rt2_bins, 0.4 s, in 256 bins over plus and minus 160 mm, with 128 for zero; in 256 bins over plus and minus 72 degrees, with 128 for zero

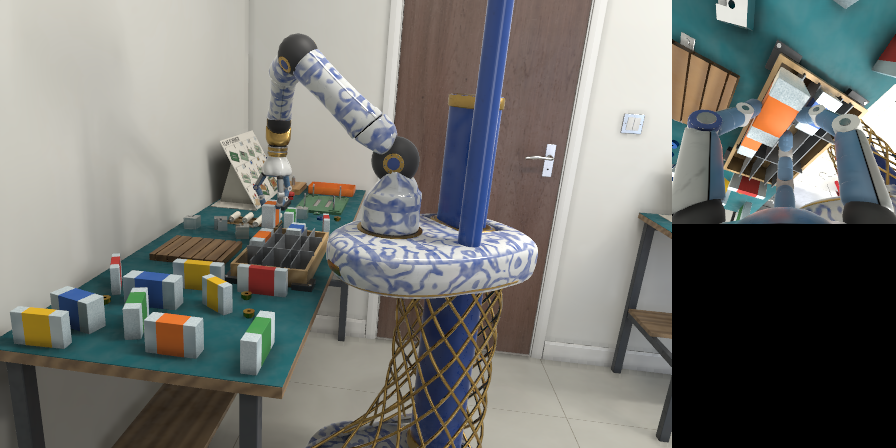R 192 -446 945, 2 -2 -100, -82 57 -3, 38, tips 0 -36 147, 18 13 145, -18 13 145. Base. Camera 732 1012 1342, -44 -85 -28, -89 45 5

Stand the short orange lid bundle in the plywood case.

0 128 128 111 128 128 128 213 128 128 128 128 128 128 128 128 128 128 128 128
